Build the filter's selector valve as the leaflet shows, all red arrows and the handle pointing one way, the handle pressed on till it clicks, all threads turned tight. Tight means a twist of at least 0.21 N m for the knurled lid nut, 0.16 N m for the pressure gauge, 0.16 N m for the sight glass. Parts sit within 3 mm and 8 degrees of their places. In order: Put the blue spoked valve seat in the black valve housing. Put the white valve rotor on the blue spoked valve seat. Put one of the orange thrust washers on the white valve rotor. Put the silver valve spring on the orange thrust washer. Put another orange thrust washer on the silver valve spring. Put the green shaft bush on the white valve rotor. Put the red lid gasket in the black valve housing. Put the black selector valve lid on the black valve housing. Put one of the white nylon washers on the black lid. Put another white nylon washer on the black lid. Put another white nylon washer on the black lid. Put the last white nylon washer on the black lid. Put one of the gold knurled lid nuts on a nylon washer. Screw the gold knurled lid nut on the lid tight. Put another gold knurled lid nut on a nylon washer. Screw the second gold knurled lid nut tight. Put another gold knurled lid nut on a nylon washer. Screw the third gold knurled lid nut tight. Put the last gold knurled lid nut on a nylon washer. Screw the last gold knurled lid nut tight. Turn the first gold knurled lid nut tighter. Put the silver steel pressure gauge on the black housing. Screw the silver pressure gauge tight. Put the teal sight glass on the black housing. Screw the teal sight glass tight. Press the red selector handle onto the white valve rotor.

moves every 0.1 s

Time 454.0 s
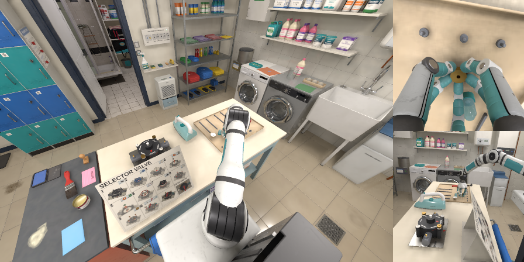C545 R561710448500600499402500521023t500480646i518494646m511516646r489516646l482494645e540597362 E467544

Rt500510495i486505492m493490494r509488492l511503494
Rt500512494i483506490m492487492r511485490l514505492
Rt500514492i480507487m490485489r512483487l517506490
Rm490484489r512482487
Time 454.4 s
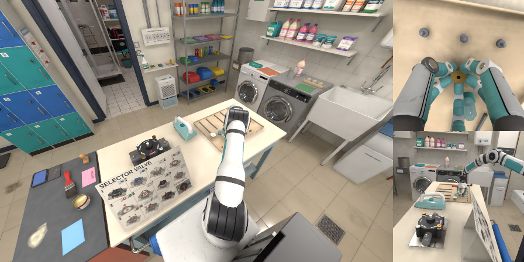C545 R561710448500600499402500521022t500481646i517494646m511516645r489515646l482494645e540597362 E467544

R500494498m490485489
R500485498t500514492
R497473497500498500500i479507487m490484489l517506489
R491461496500497500500t500515491
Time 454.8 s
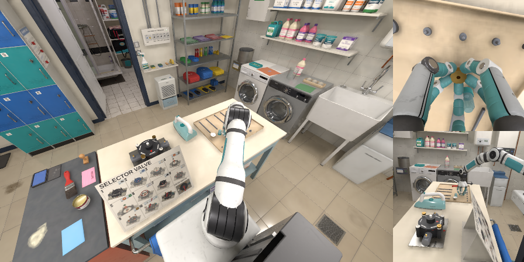C545 R561704447500600499402500519021t500481646i517494646m510515645r489515646l482495645e540592361 E467544

R482456492500494500500l518506489
R472458487500489500500r512481486
R464465483500485500500
R461472482499483500500
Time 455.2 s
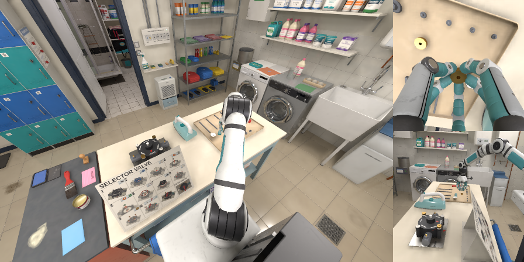C545 R550688443500600500400500505021t500481645i517494646m510515645r489515646l483495645e534576355 E467544

R460479482499482500500
R460484481500481500500t500516491i478508486m490483489r512480486
R459487481500481500500
R458489481500481500500
